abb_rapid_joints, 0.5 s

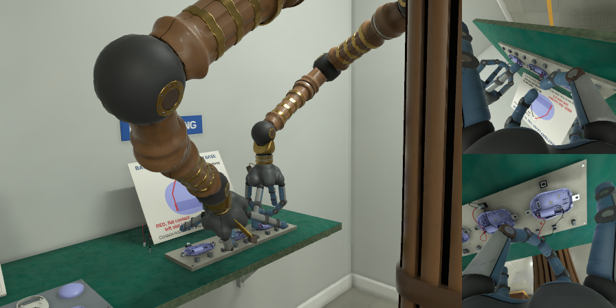R joints 25 75 -128 105 63 -59 -115, 507 -41 927, 0 0 -100, -88 -47 0, 0, tips 0 -10 164, 132 0 168, 0 10 164, -132 0 168. L joints 92 63 -147 118 25 -12 11, 444 169 948, 47 -63 -62, -41 46 -79, 12, tips 0 16 163, 146 0 158, 0 -16 163, -146 0 158. Torso joints 598. Base. Camera -320 846 1302, 74 -66 -13, -67 -74 -4
T_ROB_R: MoveAbsJ [24.8,75.4,-127.6,104.5,62.7,-59.3,-115.4], vmax, fine, tool0;
T_ROB_R: g_MoveTo 0.3;
T_ROB_R: Set_thumb [0.0,-9.6,164.1];
T_ROB_R: Set_index [132.0,0.0,168.2];
T_ROB_R: Set_middle [-0.4,10.4,164.2];
T_ROB_R: Set_ring [-132.0,-0.2,168.5];
T_ROB_L: MoveAbsJ [92.5,62.7,-147.1,117.7,25.1,-11.6,11.4], vmax, fine, tool0;
T_ROB_L: g_MoveTo 12.5;
T_ROB_L: Set_thumb [0.0,15.9,163.1];
T_ROB_L: Set_index [145.9,-0.2,157.6];
T_ROB_L: Set_middle [0.2,-16.2,162.7];
T_ROB_L: Set_ring [-146.0,0.0,157.7];
Set_torso [597.8];
Set_base [0.0,0.0,0.0];

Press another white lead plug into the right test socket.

T_ROB_R: MoveAbsJ [25.1,73.7,-125.5,103.0,63.0,-61.3,-106.9], vmax, fine, tool0;
T_ROB_R: g_MoveTo 0.0;
T_ROB_R: Set_thumb [0.0,-6.6,161.0];
T_ROB_R: Set_index [131.6,-0.1,168.4];
T_ROB_R: Set_middle [0.6,4.4,160.2];
T_ROB_R: Set_ring [-131.7,-0.2,168.7];
T_ROB_L: MoveAbsJ [93.0,63.4,-146.8,114.8,69.1,-6.5,-36.6], vmax, fine, tool0;
T_ROB_L: g_MoveTo 12.4;
T_ROB_L: Set_thumb [0.0,15.8,163.1];
T_ROB_L: Set_index [146.0,-0.2,158.1];
T_ROB_L: Set_middle [0.2,-16.1,162.8];
T_ROB_L: Set_ring [-146.1,0.0,157.8];
Set_base [0.1,0.0,0.0];
